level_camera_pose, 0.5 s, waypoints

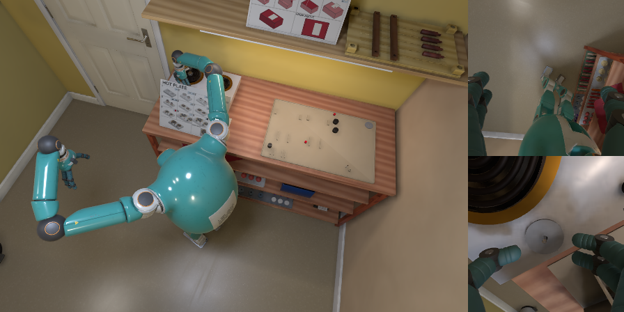R -288 1353 1213, -2 100 -3, 67 -1 -74, 55, tips 0 -36 134, 12 36 135, -12 37 136. L -649 1121 497, 0 100 0, 20 0 98, 126, tips 0 75 145, 12 -74 147, -12 -74 147. Base. Camera 2313, 3 89 46, 100 -3 0
R428838553498600497567499426055t500500500i500500500m500500500 L338780374500600500520500598126t500500500i500500500m500500500 B500500500

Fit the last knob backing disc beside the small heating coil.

R426830544498600497567499426056t500499501
